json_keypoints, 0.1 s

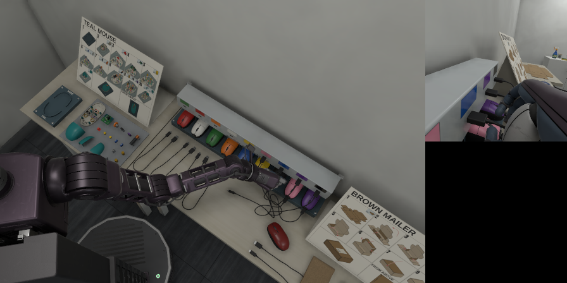R 126 -722 135, 24 -58 -78, -75 -62 24, 9, tips 14 24 90, 15 55 92, 5 37 62, -8 33 55, -18 33 49. Base. Camera -248 -398 1293, 43 -9 -90, -16 -99 2
{"arm": {"points": [97.5, -651.8, 228.1, 137.0, -712.7, 131.5, 115.4, -730.7, 138.3], "thumb": [14.5, 24.1, 90.5], "index": [14.5, 54.5, 91.8], "middle": [5.5, 36.8, 62.1], "ring": [-8.3, 33.5, 55.3], "little": [-18.1, 32.9, 49.2]}, "base": [0.0, 0.0, 0.000]}

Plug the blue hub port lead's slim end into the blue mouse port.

{"arm": {"points": [90.6, -661.6, 239.6, 135.5, -707.2, 137.1, 115.0, -726.3, 140.5], "thumb": [14.0, 24.8, 90.4], "index": [14.6, 54.9, 91.6], "middle": [5.5, 36.8, 62.6], "little": [-17.9, 33.0, 49.4]}, "base": [0.1, -0.1, 0.000]}
